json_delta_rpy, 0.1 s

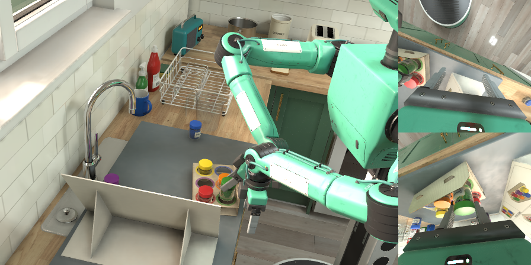R 514 7 128, 47 -31 -83, 56 83 0, 47. L 507 200 164, 1 0 -100, 20 98 0, 90. Base. Camera 935 1098 1071, -23 -81 -55, -97 21 9

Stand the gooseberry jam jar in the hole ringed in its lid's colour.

{"right": {"position": {"x": 0.0, "y": 0.0, "z": -6.4}, "grip": 0.33}}
